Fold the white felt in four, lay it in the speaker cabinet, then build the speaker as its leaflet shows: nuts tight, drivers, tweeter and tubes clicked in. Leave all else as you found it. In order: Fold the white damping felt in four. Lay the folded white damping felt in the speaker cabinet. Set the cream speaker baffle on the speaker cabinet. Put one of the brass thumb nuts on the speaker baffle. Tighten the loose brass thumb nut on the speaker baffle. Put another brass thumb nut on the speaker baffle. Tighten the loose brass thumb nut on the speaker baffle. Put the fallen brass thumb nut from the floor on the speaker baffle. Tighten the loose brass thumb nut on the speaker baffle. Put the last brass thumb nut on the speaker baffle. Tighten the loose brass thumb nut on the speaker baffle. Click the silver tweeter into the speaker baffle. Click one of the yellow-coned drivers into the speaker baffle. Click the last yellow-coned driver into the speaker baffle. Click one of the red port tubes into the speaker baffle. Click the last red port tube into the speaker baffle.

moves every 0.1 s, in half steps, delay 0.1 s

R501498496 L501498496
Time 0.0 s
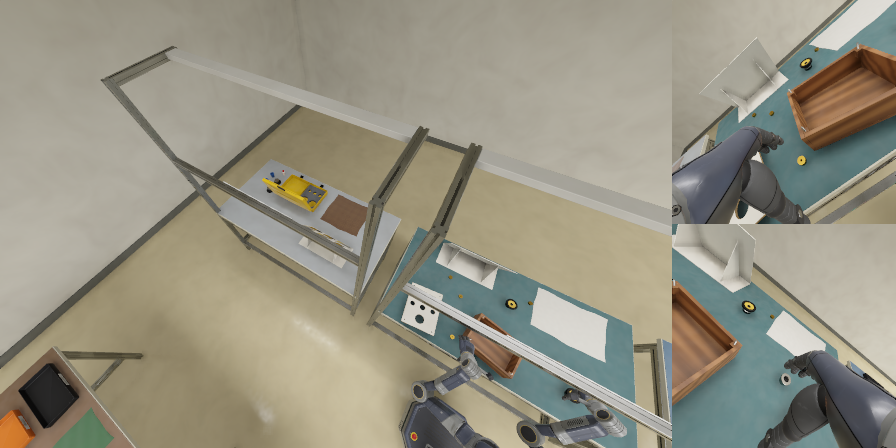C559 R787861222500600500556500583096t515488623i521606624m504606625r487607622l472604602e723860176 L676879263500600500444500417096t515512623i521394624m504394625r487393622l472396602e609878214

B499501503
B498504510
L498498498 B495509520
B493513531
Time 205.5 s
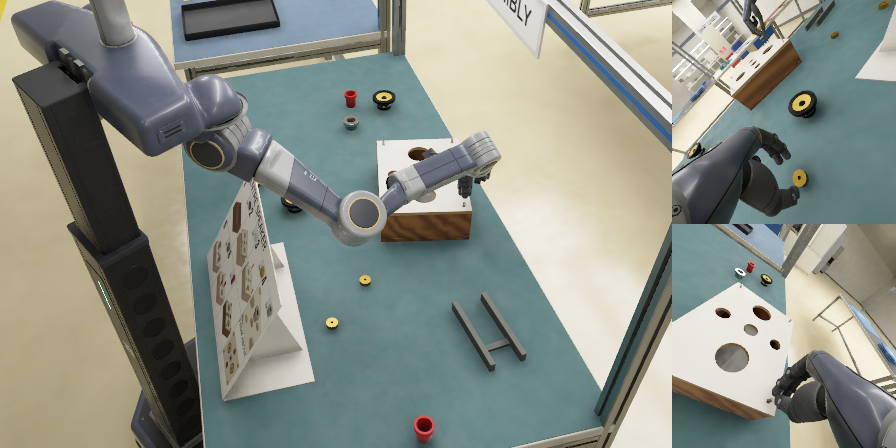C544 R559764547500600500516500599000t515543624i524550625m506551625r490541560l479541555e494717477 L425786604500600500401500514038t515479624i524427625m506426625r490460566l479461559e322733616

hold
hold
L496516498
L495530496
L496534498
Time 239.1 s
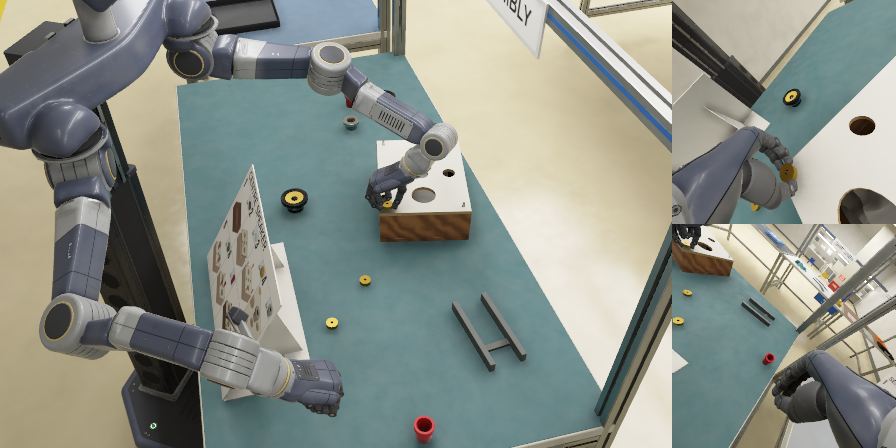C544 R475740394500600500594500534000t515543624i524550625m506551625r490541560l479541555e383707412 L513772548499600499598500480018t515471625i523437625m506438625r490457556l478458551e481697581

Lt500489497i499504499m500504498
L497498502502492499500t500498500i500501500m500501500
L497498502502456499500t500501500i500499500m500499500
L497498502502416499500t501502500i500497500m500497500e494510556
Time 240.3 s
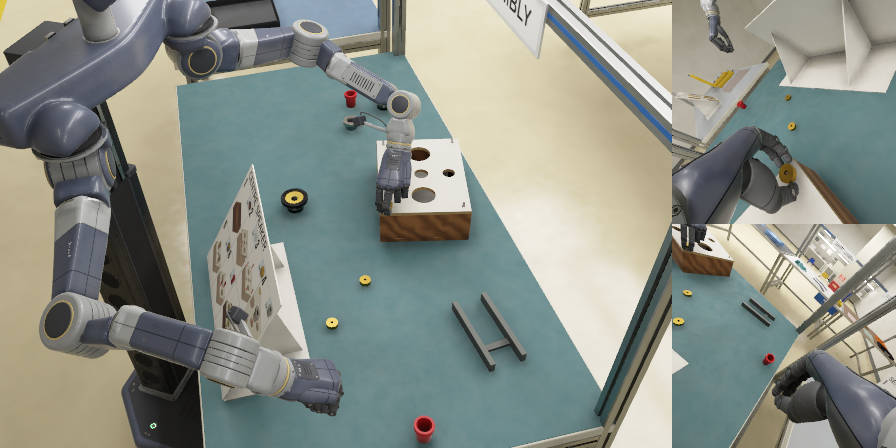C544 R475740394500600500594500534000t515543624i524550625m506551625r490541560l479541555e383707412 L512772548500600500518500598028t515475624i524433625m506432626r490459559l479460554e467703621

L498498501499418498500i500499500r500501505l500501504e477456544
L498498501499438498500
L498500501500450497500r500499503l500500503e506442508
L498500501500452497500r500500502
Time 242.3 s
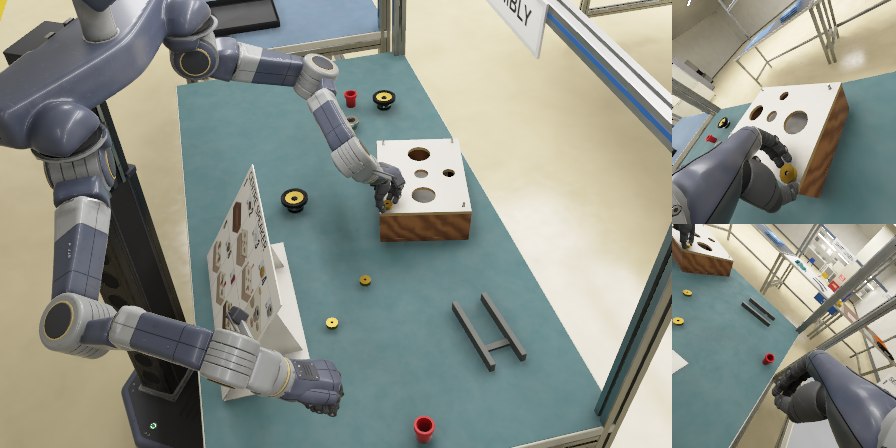C544 R475740394500600500594500534000t515543624i524550625m506551625r490541560l479541555e383706412 L513771548501600500444500417027t515475624i524432625m506432626r490460566l479461559e472715600

hold
hold
hold
Lt500498500i500502500m500502500
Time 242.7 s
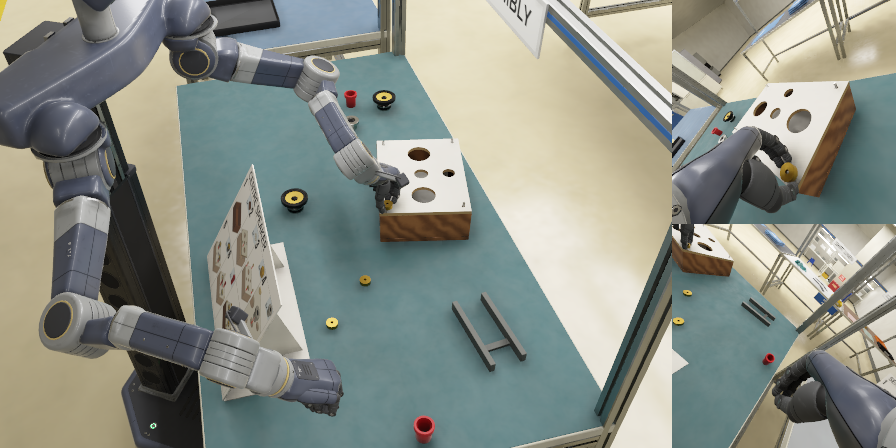C544 R475740394500600500594500534000t515543624i524550625m506551625r490541560l479541555e383706412 L512771548500600500447500415027t515475624i524432625m506432626r490460566l479461559e472715598

Lt500495500i500505500m500506500
Li500505500
Lt500495500i500505500m500506500
Lt500498499i500502499m500501499
Lt500491498i499504499m500504498r500499498l500500499
Lt501485495i499507497m500506496r500500497l501500497
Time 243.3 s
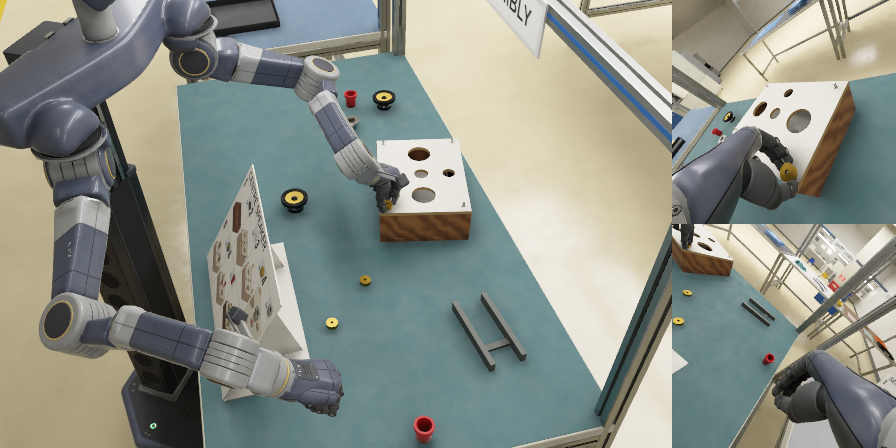C544 R475740394500600500594500534000t515543624i524550625m506551625r490541560l479541555e383706412 L512771548500600500446500416021t515472625i524436626m506437626r490460566l479461559e472715598

Lt501482494i499509497m500508496
Lm500508497r500500497
Lt502483495r500500497l501499497
L500498503499498498500
Li498509498r500500497
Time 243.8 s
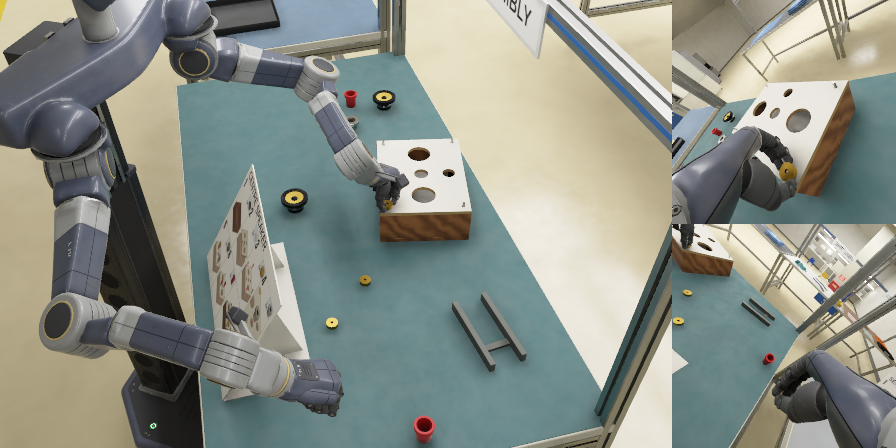C544 R475740394500600500594500534000t515543624i524550625m506551625r490541560l479541555e383706412 L512772548500600500446500416018t515470624i524436625m506437625r491460562l479461556e472715598

L500498503500502500500r500500497l500500498
L501498502500532500500
L501498502500572500500t503483495r499499498l500500498e492478560
L500498503500596500500
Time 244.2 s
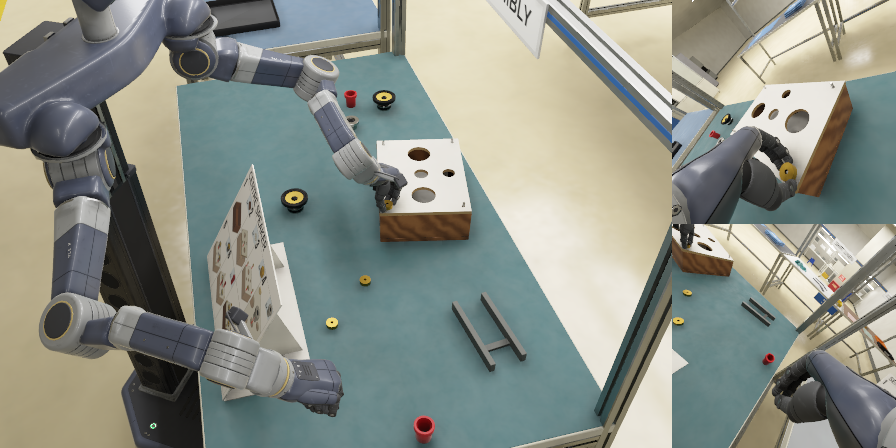C544 R475740394500600500594500534000t515543624i524550625m506551625r490541560l479541555e383706412 L512772548500600500439500421018t515470624i524436626m506438625r491460559l479460553e472715600

L500498503500604500500e477458591
L500498500499604498500i499509497r500499499l500499499
L500498500499604498500e467446584
L497498500498604501500
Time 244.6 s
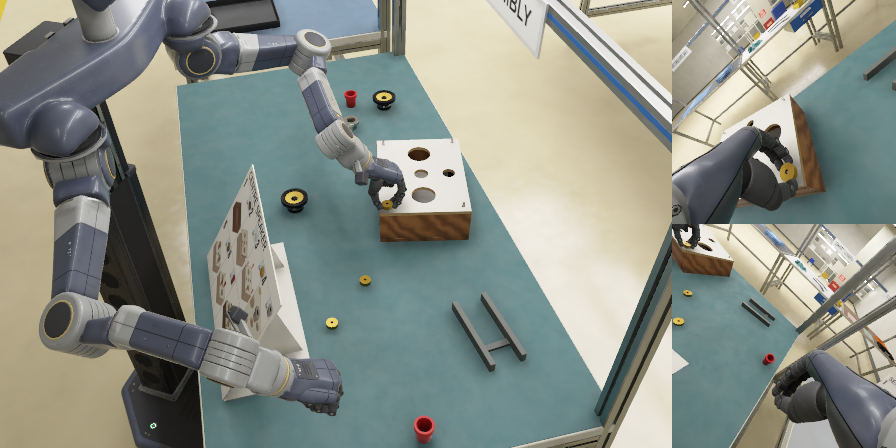C544 R475740394500600500594500534000t515543624i524550625m506551625r490541560l479541555e383706412 L512772548500600500401500483018t516471624i524437626m506438625r490459557l479460552e467707619

L497500500498602501500t501482495r500499499l500499500e482422550
L496500498498584501500
L496498498497558500500
L496498498497544500500
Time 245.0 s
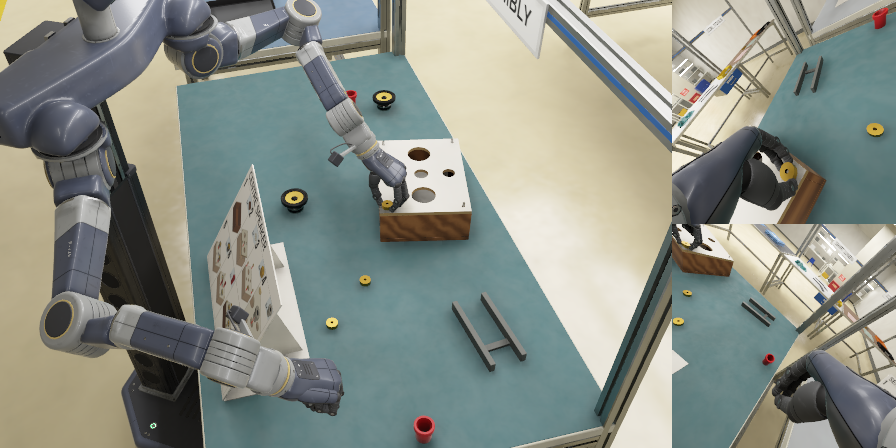C544 R475740394500600500594500534000t515543624i524550625m506551625r490541560l479541555e383706412 L513772548500600501415499553018t516470624i524436625m506438625r490458556l478459551e463691630

L496498498498540501500
Re503500500 L497498500500538500500e514462482
L497498500500538500500e498510504
L497498500500540500500e486554515
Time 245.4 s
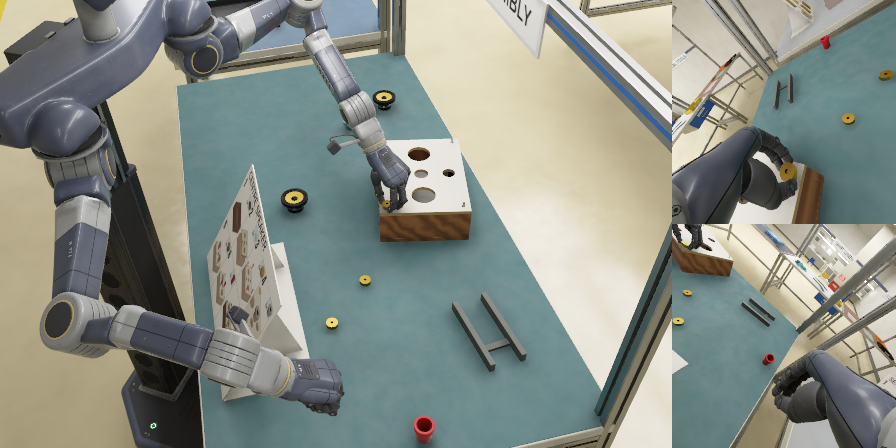C544 R475740394500600500594500534000t515543624i524550625m506551625r490541560l479541555e383706412 L513772548500600500435500576018t516470624i524436625m506438625r490458556l478458551e466680628

L497498500500542500500e477582519
L497498500499544498500e479590508
L496498498499546498500e485580496
L497498500500558500500e494582478
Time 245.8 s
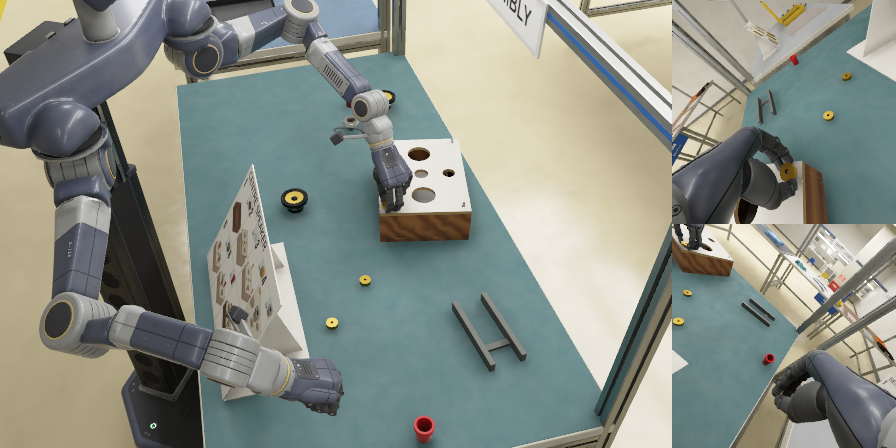C544 R475740394500600500594500534000t515543624i524550625m506551625r490541560l479541555e383706412 L513772548500600500462500592018t516470624i524436625m506438625r490458556l478458551e461694632

L496498501500580500500
L496500501500596500500
L496500501502602499500
L496498501502604499500e563486407
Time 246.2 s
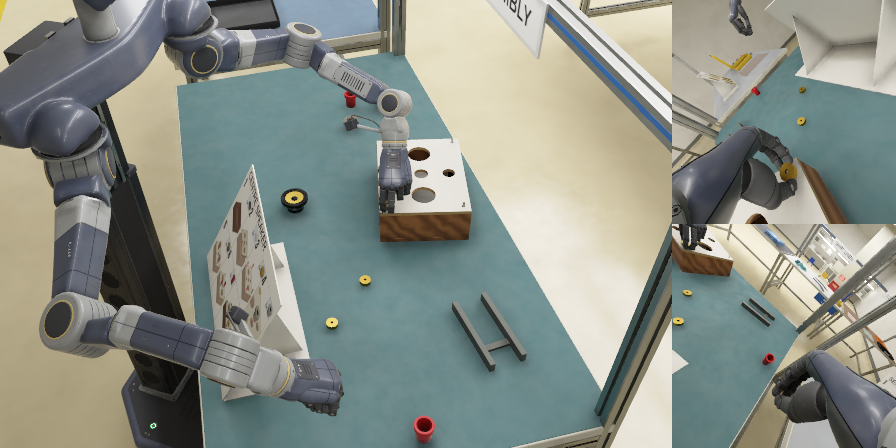C544 R475740394500600500594500534000t515543624i524550625m506551625r490541560l479541555e383706412 L513772548500600500517500599018t516470624i524436625m506438625r490458556l478458551e464707623

L496498501500604500500
L494498502501604502500e555470386
L494498502502604499500
L495498504502604499500e531474386
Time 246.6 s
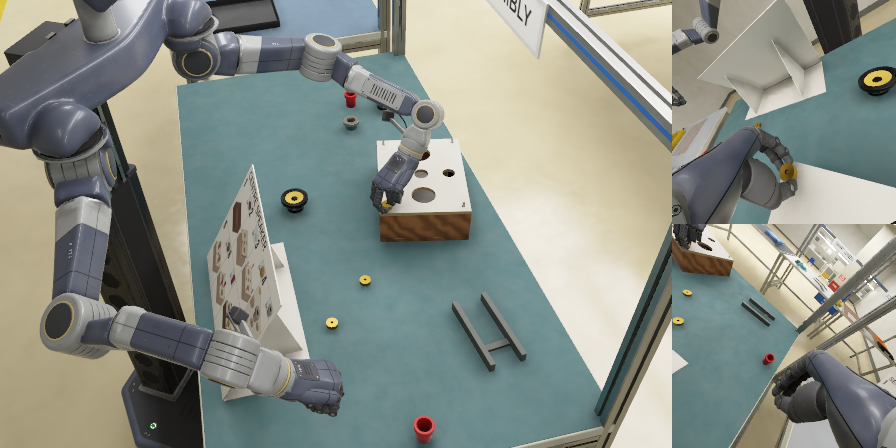C544 R475740394500600500594500534000t515543624i524550625m506551625r490541560l479541555e383707412 L513772548500600499581501559018t516470625i524437625m506438625r490458556l478458551e476703603

L495498504502604499500
L495498504503582498500
L496498505502540499500
Lt500482494m500505498r500499499
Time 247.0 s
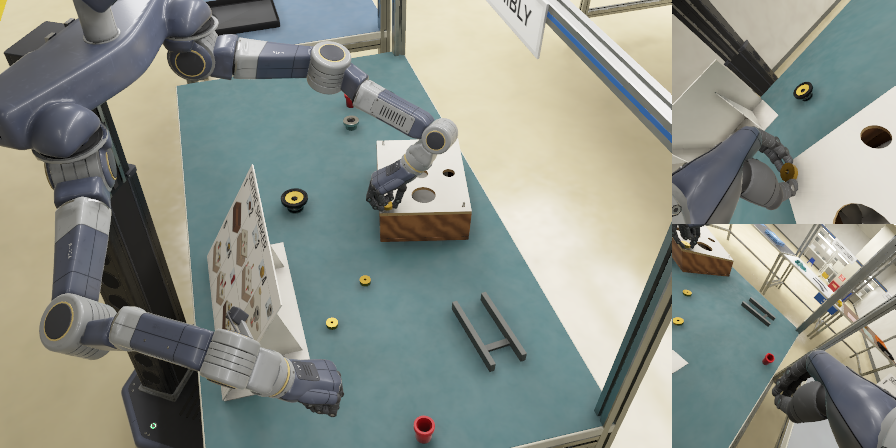C544 R475740394500600500594500534000t515543624i524550625m506551625r490541560l479541555e383707412 L513772547500600499600500491018t517471625i524437625m506439625r490458556l478458551e480699584

hold
hold
Lt500491498i499505499m500502499
L496498505503492498500t501500500i500499500m500501500r500501500
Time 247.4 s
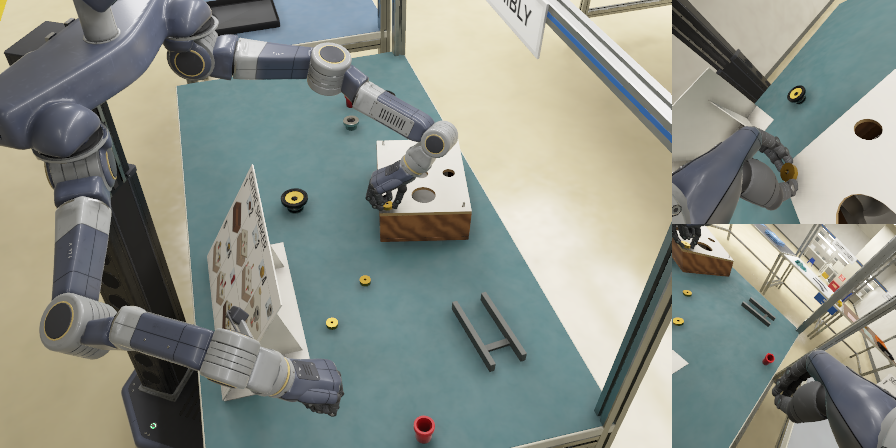C544 R475740394500600500594500534000t515543624i524550625m506551625r490541560l479541555e383707412 L513772547499600499599500487018t516471624i524437625m506439625r490457556l478458551e480699583

L496498505502456499500t500501500i500498500m500499500
L499500506502416499500t500502500i500497500m500497500e492510560
L500500507502398499500t501502500i500496500m500496500
L499500508500396500500i500498500e474518600
